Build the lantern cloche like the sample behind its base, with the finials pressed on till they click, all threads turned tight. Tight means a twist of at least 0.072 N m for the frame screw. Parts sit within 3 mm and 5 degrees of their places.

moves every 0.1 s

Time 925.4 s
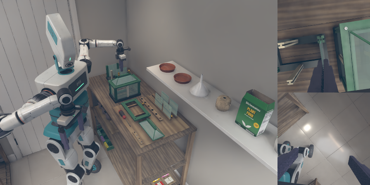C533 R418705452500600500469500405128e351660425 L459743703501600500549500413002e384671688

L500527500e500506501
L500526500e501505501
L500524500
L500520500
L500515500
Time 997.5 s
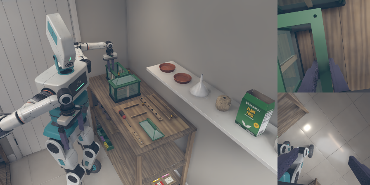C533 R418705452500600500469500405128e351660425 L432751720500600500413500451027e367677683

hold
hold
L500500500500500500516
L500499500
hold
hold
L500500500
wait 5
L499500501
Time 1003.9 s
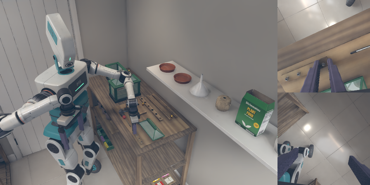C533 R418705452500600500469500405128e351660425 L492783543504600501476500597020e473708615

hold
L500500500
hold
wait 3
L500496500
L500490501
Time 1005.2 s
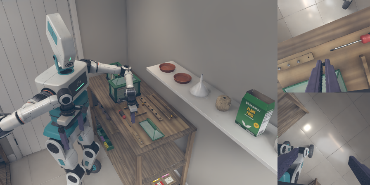C533 R418705452500600500469500405128e351660425 L489767558504600500471501596008e474702628

L488467554500493501500
L488468554501493501500
L488469554501494501500
L488468554501494501500
L488468554501493501500
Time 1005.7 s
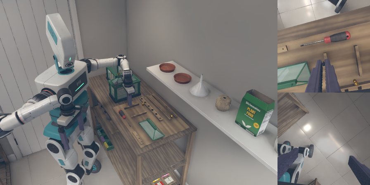C533 R418705452500600500469500405128e351660425 L482749587504600501459501591008e463693656

L488468554501493501500
L488468554501493501500
L488468554501494501500
L488468555501494501500
L488468554500493500500
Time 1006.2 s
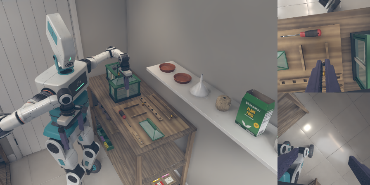C533 R418705452500600500469500405128e351660425 L475731616504600501448501585008e442684678

L488469554500493500500
L488470556501493501500
L488473557501492501500
L487479558501490501500
L487486560501488501500
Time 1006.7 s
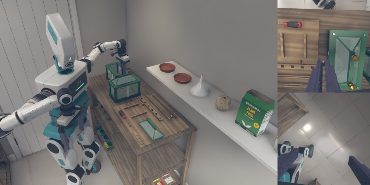C533 R418705452500600500469500405128e351660425 L468717647503600502435501576008e415680689

L487493561501487500500e447488506
L487499561501486500500e443475501
L488504560501485500500e448467495
L489509560501484500500e459472492
L489514559501483499500e470486493
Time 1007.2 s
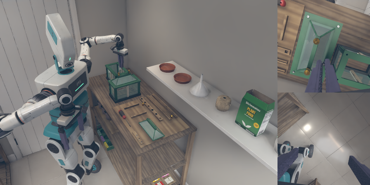C533 R418705451500600500469500405128e351660425 L461719680502600503416500554008e388668688

L489516559501483499500e479498496
L489517558501483500500
L489518558501483500500
L489519558501483500500
L489518558501483500500
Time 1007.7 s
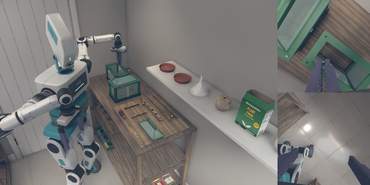C533 R418705452500600500469500405128e351660425 L454728712501600503403501524008e382667687

L489518558501483500500
L489519558501482500500e513509504
L489519557501483500500
L490518556501483500500
L492516550502485501500
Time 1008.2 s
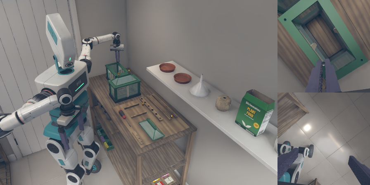C533 R418705452500600500469500405128e351660425 L447737743500600503400501492008e391671689

L494515543502487501500
L495513538501489500500
L496510531501491500500
L498508521501494500500
L501505509501497500500
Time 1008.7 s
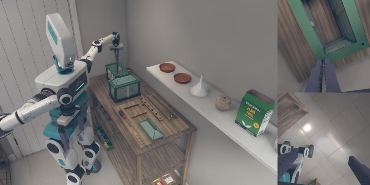C533 R418705452500600500469500405128e351660425 L443743760500600504403501476008e410677690

L502502502
hold
hold
hold
hold
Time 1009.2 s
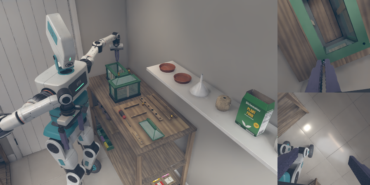C533 R418705452500600500469500405128e351660425 L444743760500600505403501475008e411677689

L501500499
L502500499
hold
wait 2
L500501500
L500501500500500501500
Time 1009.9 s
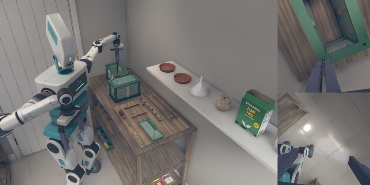C533 R418705452500600500469500405128e351660425 L444743760500600505403501475008e411677689

L500502500
L499503500500500502500
L499504500
L499505500500499502500
L500505500
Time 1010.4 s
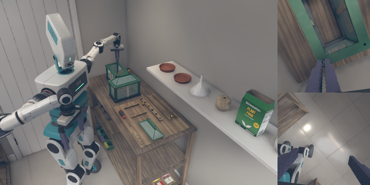C533 R418705452500600500469500405128e351660425 L444745760497600504403498475008e414678689

L500505500
L500505500
L500504500
L500504500
L500503500
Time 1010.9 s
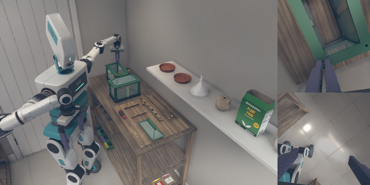C533 R418705452500600500469500405128e351660425 L444747760496600504403497474008e414679689

L500500500
hold
hold
hold
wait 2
L501500500499523501500
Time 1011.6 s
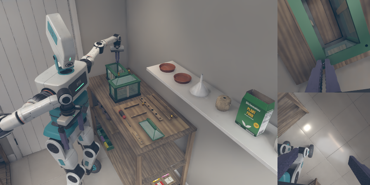C533 R418705452500600500469500405128e351660425 L444747760496600504403497475008e413679689

L501500500498541502510
L500500500499531502500
L500500500500513501500
L500501500500504500500
hold
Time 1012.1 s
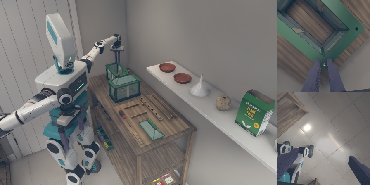C533 R418705452500600500469500405128e351660425 L444747760496600505402496518018e414679689

L500500500
hold
hold
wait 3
L499500501
hold
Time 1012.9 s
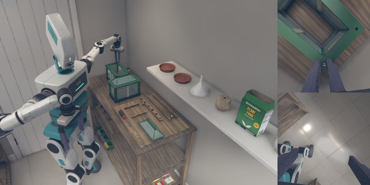C533 R418705452500600500469500405128e351660425 L444747760496600505402496517018e414679689

L499500500
hold
hold
L500500500501476499500
L500500500502452498500
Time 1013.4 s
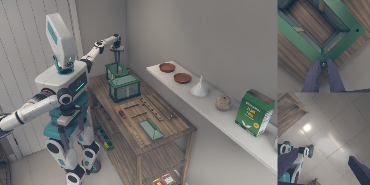C533 R418705452500600500469500405128e351660425 L444747760496600505400496503018e414679689

L499500500502444498500
L500500500502444497500
L500500500502444497500
L499500500502444497500
L500500500502443497500
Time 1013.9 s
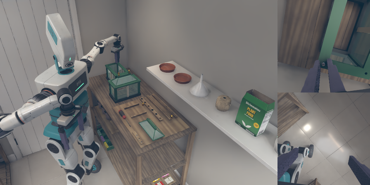C533 R418705452500600500469500405128e351660425 L444747760496600504448502414018e414678689

L500499500502443497500e498502501
L500500499502444498500
L500500499502444498500
L500500500502443498500
L500500500502443497500
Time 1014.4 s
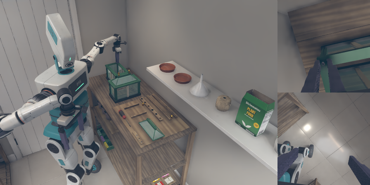C533 R418705452500600500469500405128e351660425 L443747760496600504551505414018e414678689

L501500500503444497500
L500500500503444498500
L501500500502444497500
L501500500502443497500
L500500500502443497500
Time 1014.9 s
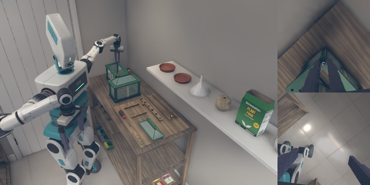C533 R418705452500600500469500405128e351660425 L444747759497600504600503504018e413677689

L500500500502444498500e499502499
L500500500502444498500
L501501500502443497500
L500500500502443498500
L500500500502444498500
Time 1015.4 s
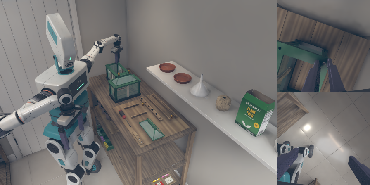C533 R418705452500600500469500405128e351660425 L444747760496600504545498589018e413677689

L500500500502444498500
L500500500502444497500
L500500500502445497500
L500500500502449498482
L500500500501468499500
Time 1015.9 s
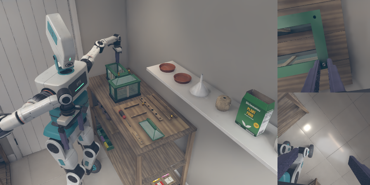C533 R418705452500600500469500405128e351660425 L444747760496600505446494584018e414677689

L500500500500487499500
hold
L500500500
hold
hold
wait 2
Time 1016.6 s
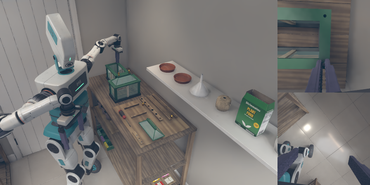C533 R418705452500600500469500405128e351660425 L444747760496600504437495577008e415677689

L500500500500523501500e497501502
L500500500499547502500
L500500500498556503500
L500500500498556503500
L500500499498556503500
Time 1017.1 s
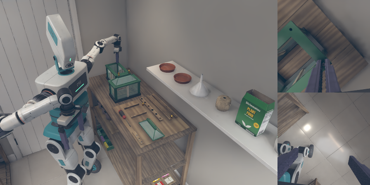C533 R418705452500600500469500405128e351660425 L444747760496600505520496598008e414677689

L500500499498556503500
L500500500498556502500
L500500500497556502500
L499500499497556503500
L499500499498556503500e497503502
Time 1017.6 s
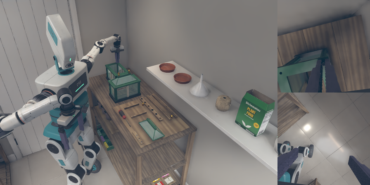C533 R418705452500600500469500405128e351660425 L444747760496600504595502531008e414677689

L499500500498556503500
L500500500498556502500
L499500500498557503500
L499500500498556503500
L499500500498556503500
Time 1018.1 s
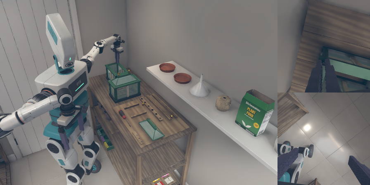C533 R418705452500600500469500405128e351660425 L444747760497600504573505432008e413678689

L499500500498556503500
L500500500498556503500
L500500500498556503500
L500500500498556502500
L500500500497557502500
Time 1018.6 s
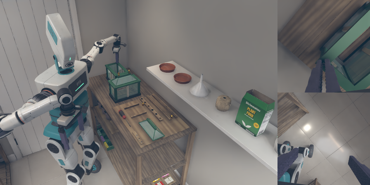C533 R418705452500600500469500405128e351660425 L443748760497600504475503403008e413678689

L500500500498557503500
L501500500498556503500
L500500500498556503500
L500500500498556503500
L499500500498555503500e500505501
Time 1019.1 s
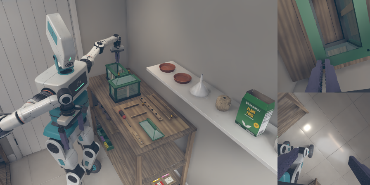C533 R418705452500600500469500405128e351660425 L444748760496600505403498475008e414678689

L500500500498550503510
L500500499498532502500
L500500500499513501500
L500500500
hold
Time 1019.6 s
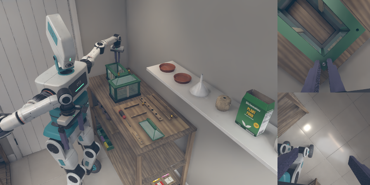C533 R418705452500600500469500405128e351660425 L444748760496600504401496514018e415680689

hold
hold
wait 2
L500500500501477499500
L500500500502453498500
L499500500502444497500
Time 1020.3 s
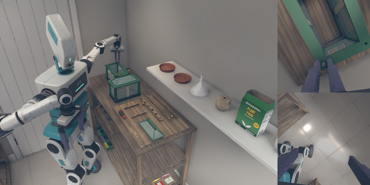C533 R418705452500600500469500405128e351660425 L444748760496600504405498469018e415679689

L499500500502444497500
L500499500502444498500
L500500500502443498500
L500500500502443497500
L499500500502444497500
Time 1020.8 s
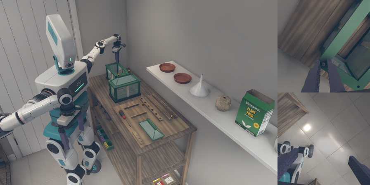C533 R418705452500600500469500405128e351660425 L443747760496600504481503402018e415679689

L499500500502444498500
L501500499502444498500
L501500499503444497500e491499503
L500500500503443497500
L500499500502443497500
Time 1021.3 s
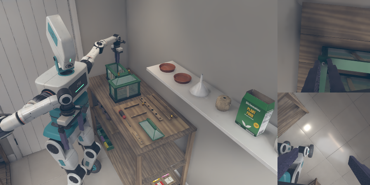C533 R418705452500600500469500405128e352661425 L443747760497600504577505437018e413678689

L500499500502444498500
L500500500502444498500
L501501500502444497500
L500500500502444497500
L500500500502443498500e497500500
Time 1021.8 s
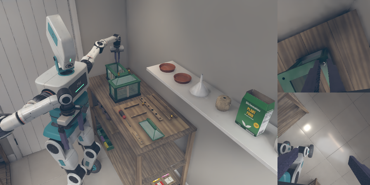C533 R418705452500600500469500405128e352661425 L443747760497600504593502537018e413677689

L500500500502443498500
L501500500502444497500
L500500500502444498500
L501500500502444498500
L501500500502443498500
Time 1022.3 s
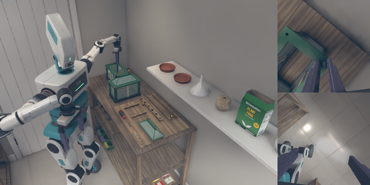C533 R418705452500600500469500405128e351660425 L444747760496600504513496599018e414677689

L500500500502444498500
L500500500502445498500
L500500501502450498482
L500500501502468498500
L500500500501487499500
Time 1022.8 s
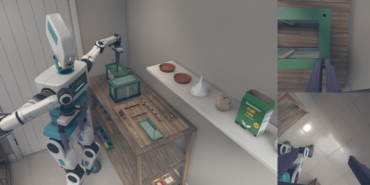C533 R418705452500600500469500405128e351660425 L444747760496600505436494577008e415677689

L499499499500496500500
hold
hold
hold
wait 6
L499499499499524501500
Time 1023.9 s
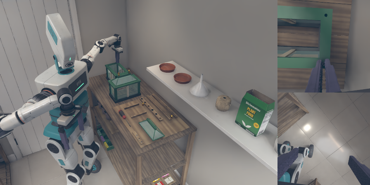C533 R418705452500600500469500405128e351660425 L444747760496600505439494579008e414676689

L499499499498548502500e496503502
L500499499498556503500
L500499499498556503500
L499499500498556503500
L499499500498556502500
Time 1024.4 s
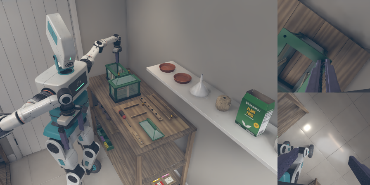C533 R418705452500600500469500405128e351660425 L444747760496600505538497592008e413677689

L500499499498557502500
L500499499498557503500
L499499500498557503500
L499499500498556503500
L499499500498556503500
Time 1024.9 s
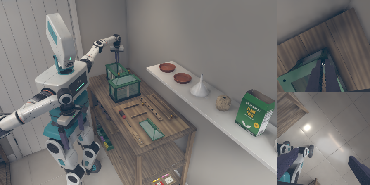C533 R418705452500600500469500405128e351660425 L444747760497600505599502511008e412677689

L499499500498557503500
L499499500498557503500
L499499500498556503500e502505501
L499499500498556503500
L500499500498557503500
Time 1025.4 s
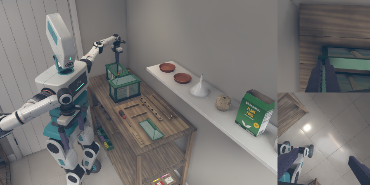C533 R418705452500600500469500405128e351660425 L443747760497600504557505418008e412678689

L500499500498557503500
L500499500498557503500
L500499500498557503500
L500499500498556503500
L500499499497556502500
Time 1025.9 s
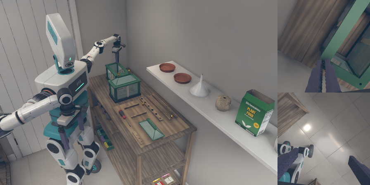C533 R418705452500600500469500405128e351660425 L443747760496600505455502411008e413678689

L500499499497557503500
L500500499498557503500
L500500500498556503500
L500499500498555503500
L500499499498550503510
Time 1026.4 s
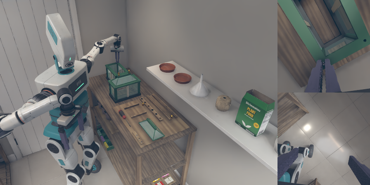C533 R418705452500600500469500405128e351660425 L444748760496600505400496495008e414678689

L499499499498532502500
L499499499499514501500
hold
hold
hold
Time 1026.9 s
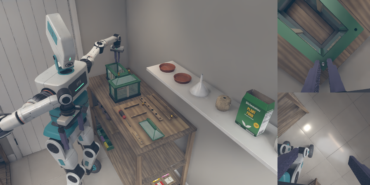C533 R418705452500600500469500405128e351660425 L443747760496600504401495516018e414678689

hold
hold
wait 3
L501501501
hold
hold
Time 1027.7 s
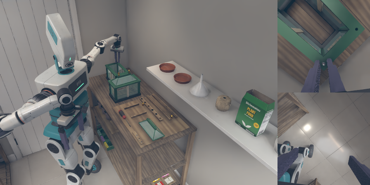C533 R418705452500600500469500405128e351660425 L444748760496600504401495516018e415679689

hold
L499500500501476499500
L499500500502453498500e497503501
L500500500502445497500
L501500500502444497500
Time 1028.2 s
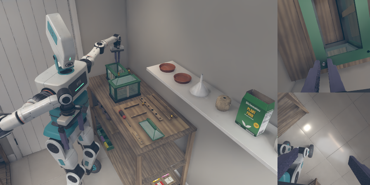C533 R418705452500600500469500405128e351660425 L444748760496600504412499452018e415679689

L499500500502444498500
L500500499502444497500
L499500500502444497500
L500500500502444498500
L500500500502444498500
